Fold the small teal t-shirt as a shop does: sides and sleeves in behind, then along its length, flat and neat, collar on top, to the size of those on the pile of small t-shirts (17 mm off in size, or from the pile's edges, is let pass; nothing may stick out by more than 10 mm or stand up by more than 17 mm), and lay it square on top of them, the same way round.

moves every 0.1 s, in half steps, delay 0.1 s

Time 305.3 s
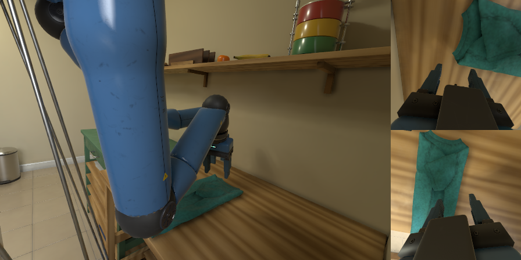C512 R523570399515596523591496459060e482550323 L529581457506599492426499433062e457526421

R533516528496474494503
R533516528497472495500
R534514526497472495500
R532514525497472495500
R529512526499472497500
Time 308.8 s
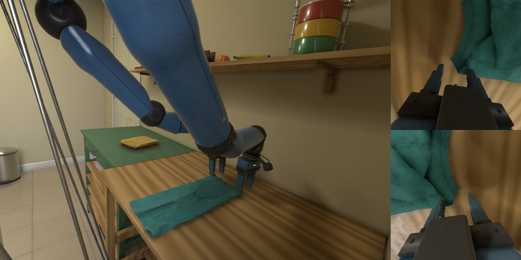C512 R554598427495600505577500564056e511527359 L529598456504600494424499435055e459525421

R500518500 L500518500
R498516499 L501516498
hold
L498502499
R500504500500500500491 L500502500500502500491
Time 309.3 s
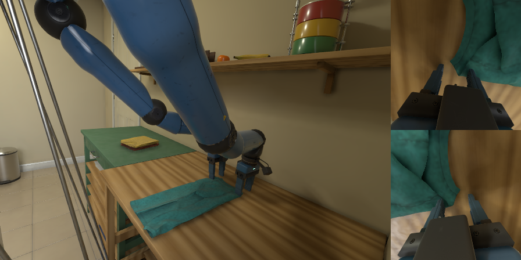C512 R554600426495600505577500564055e511526360 L529600456504600494424499435055e459524421

L500502500
hold
L499502502
R499504502
hold
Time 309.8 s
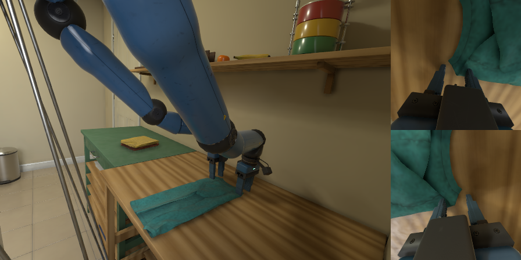C512 R554600426495600505577501564047e511526360 L529600456504600494423499436046e460524421

R500504500501500498493 L500502500503500499493
R499504497 L498502499
R495504496500500500493 L495502496500500500493
R494504494 L494502494
R494504494502500501493 L496502494500500500493
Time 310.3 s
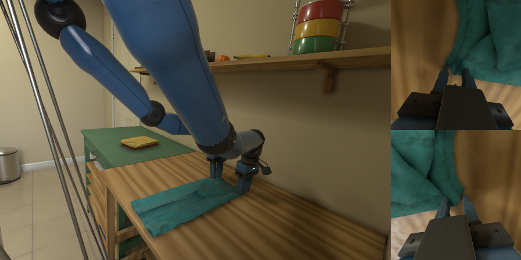C512 R553600426495600505577500564033e510527359 L528600455504600494423499436032e458526420

R494504494 L496502494
R494504494500500500492 L493502496500500500493
R492504493 L494504494
R494504494500500500493 L494502494500500500493
R494504494 L494502494
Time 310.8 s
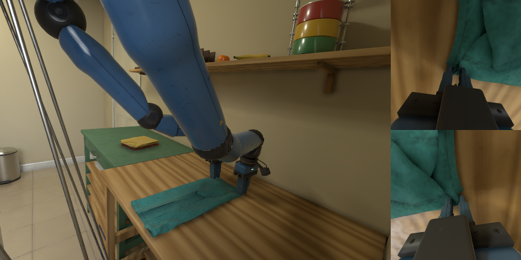C512 R552600425495600506577500564012e509529357 L527600454504600494423500436012e456528419

R494504494500500500494 L493504496500500500494
R492504491500500500494 L493502496500500500494
R494506492 L494502494
R494506494 L494504494
R494506494 L493504496
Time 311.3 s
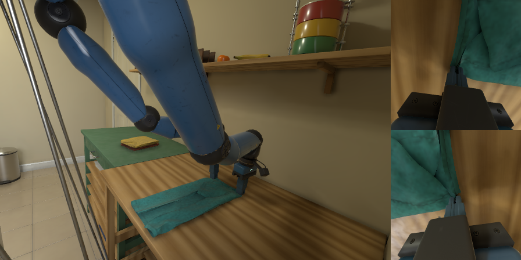C512 R550600423496600506577499564003e507532355 L525600453505600495423500436005e454530417

hold
hold
hold
R494496494501500498500 L495494496500498500500
R489488488501500496500 L490486492503498497500
R486480485503500497500 L485478489504500495500
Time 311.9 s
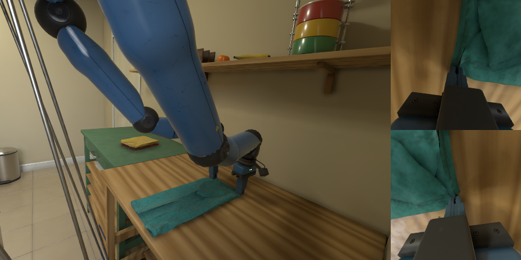C512 R549599422497600507577498564003e505534352 L524600452505600495424500435004e451533416

R482474484504500495500 L482472486504502495500
R478470482507500492500 L480468483506500494500
R476466482507500492500 L477466480507500492500
R472462476508500490500 L472464476508500490500
R469458473508500488500 L469460473510500489500
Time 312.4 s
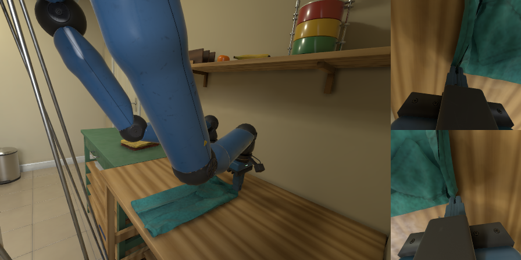C512 R544591418503599512576490564003e497542343 L519591447512599500424509436004e440541409

R465458472510500489500 L467458472510500489500
R465456472510500489500 L465456472510500489500
R466456470510500489500 L465456472510500489500
R468458470510500489500 L467458472510500489500
R469458473510500489500 L467458472510500489500
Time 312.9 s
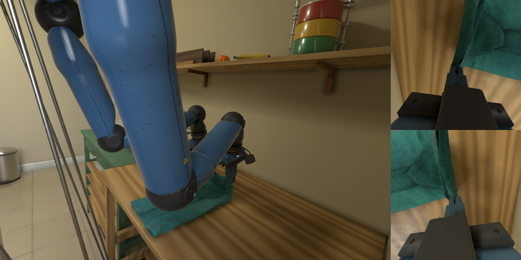C512 R534579410515596522574475562003e487548330 L510579439523597511426525438004e426548400

R469458473508500488500 L469458473510500489500
R467458472509500486500 L469458473511500487500
R466458474511500487500 L469458473511500487500
R468458475510500489500 L469458473511500487500
R471460474510500489500 L469460473510500489500
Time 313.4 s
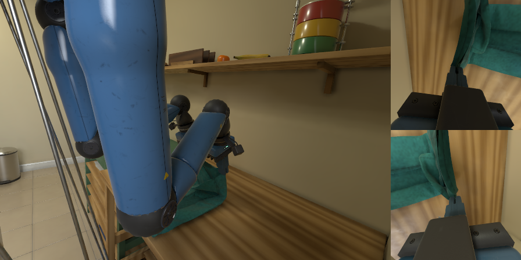C512 R525567402526591531570460559003e479551319 L501567432535591520430540441004e413551393

R472464476510500489500 L472464476510500489500
R473468479509500490500 L475468479508500490500
R477470480508500490500 L476470482507500492500
R478472482507500492500 L478472482507500492500
R480476483506500494500 L480476483507500492500
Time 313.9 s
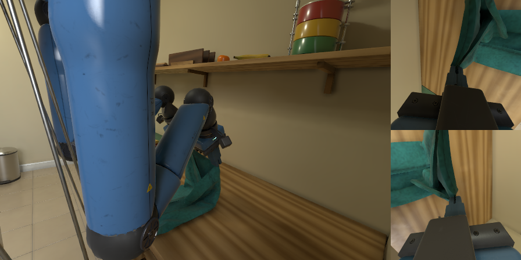C512 R518558396535585539565448555003e475552309 L493558426544585528434552445004e403552389

R482478484504500493500 L482478484506500494500
R483480486504500493500 L483480486506500494500
R485482489504500493500 L485482489504500495500
R492490493503500497500 L492490493
hold
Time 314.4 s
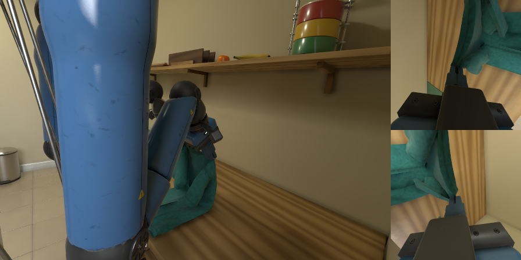C512 R513552392540581543562441552003e473552304 L489552422549581532438558448004e397552387

L500500500
hold
hold
hold
hold
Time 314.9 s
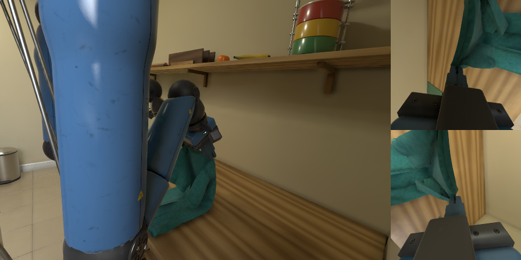C512 R514552392540581543562441552003e473552304 L489552422549581532437558448004e398552387

hold
hold
hold
hold
hold
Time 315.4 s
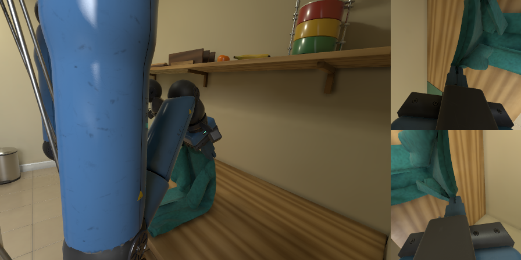C512 R514552392540581543562441552003e473552304 L489552422549581532437558448004e398552387

L500500500501500498500
hold
hold
hold
hold
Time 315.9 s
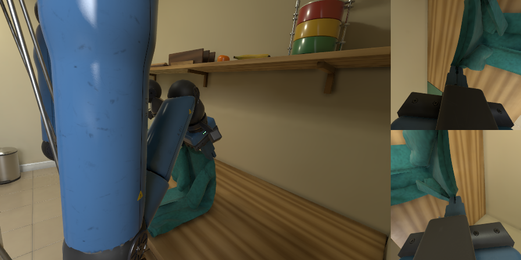C512 R514552392540581543562441552003e473552304 L489552422549581532438558448004e397552387

hold
hold
hold
hold
hold
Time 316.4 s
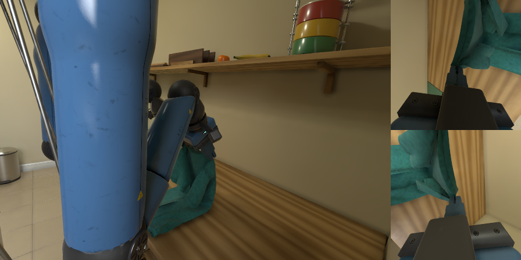C512 R514552392540581543562441552003e473552304 L489552422549581532438558448004e397552387

hold
hold
hold
hold
hold
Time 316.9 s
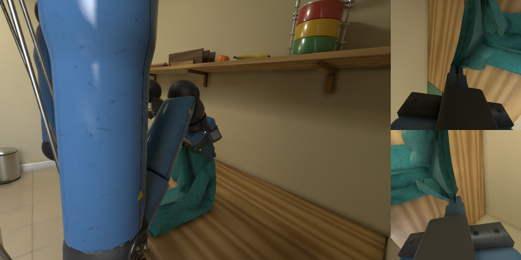C512 R514552392540581543562441552003e473552304 L489552422549581532438558448004e397552387

hold
hold
R505502510501498504500 L510502503496502501500
R510506520499496508500 L521506507491504501500
R515508524499496510500 L525508513491504503500
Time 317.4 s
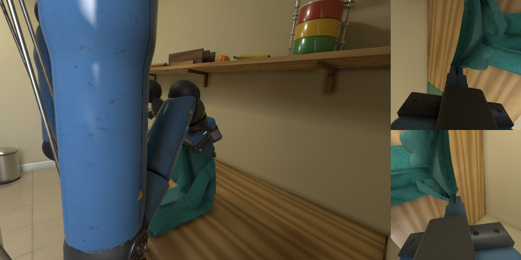C512 R514553393538582544563443552003e474552307 L490553422549582529437557447004e400552388

R517510525498496512500 L527510513491504503500
R520512523498496512500 L527512513489504503500
R520512523499496510500 L527512515488504504500
R518514523499496510500 L527514515490504505500
R520516523498498512500 L527516515490502505500
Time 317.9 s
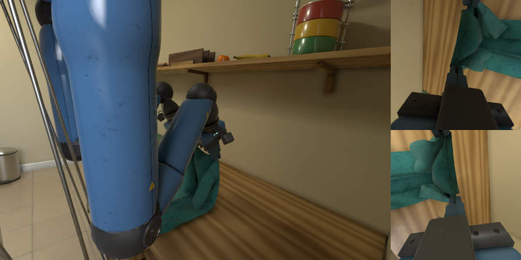C512 R519556400527586544567450556003e477551315 L498556426547586519433549444004e410551392

R524520525496498511500 L528520518490502505500
R525524525496498511500 L529524520489502507500
R525526525494498511500 L529526522489502507500
R524524525494498511500 L527524521490502505500
R514514515 L517514514494500504500
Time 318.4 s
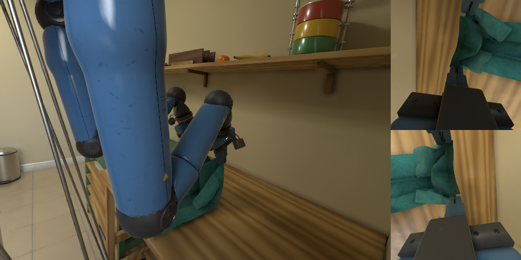C512 R526563407517590540570461559003e483550324 L506563431542590509429539441004e419550397

R505504504499500502500
hold
hold
hold
hold
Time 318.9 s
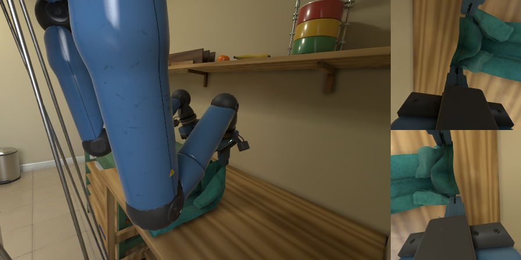C512 R527564408515591540571462560003e484550325 L507564432541591508429537440004e420549398

hold
hold
hold
R513512504492502504500 L508512513498500508500
R528526511485502506500 L517526526496498513500
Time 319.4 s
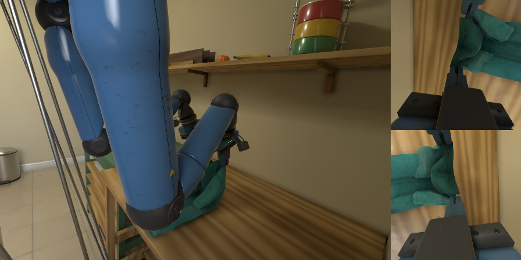C512 R527564409514591539571463560003e485549326 L507564433540591507428536440004e422549399

R537534516485502508500 L523534533496496518500
R536536518485502508500 L523536533496498518500
R534534518485502508500 L522534528495498515500
R530532516485502506500 L523534526496498513500
R530536518487502506500 L525536527498500514500
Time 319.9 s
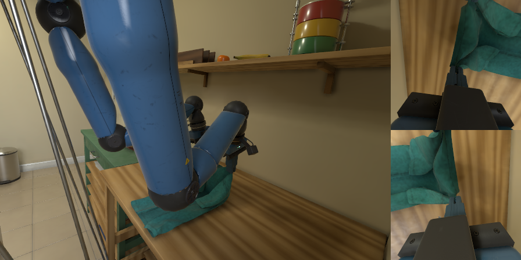C512 R537574413508597525575478563003e493545337 L513574441525597504425522437004e433545405

R531540521487502506500 L525538527498500514500
R532542523487500506500 L529540528496498513500
R532542523487500506500 L529542528496498513500
R530538523490500505500 L527540526496500511500
R525536521492500504500 L522536522497500510500
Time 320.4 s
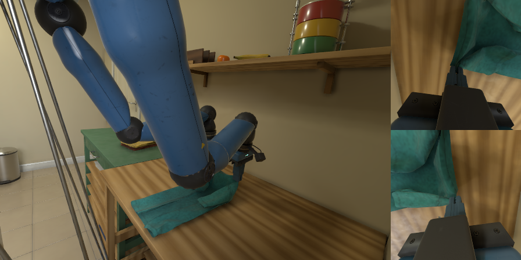C512 R546585419502599512576491564003e501538348 L521585449512599500424509436004e445538412

R520532517494500504500 L519532519496500507500
R518528514496502505500 L518528516496500505500
R518526514497502503500 L517526514497500503500
R517524514497500503500 L515524513497500503500
R515522511497500503500 L515522513497500503500
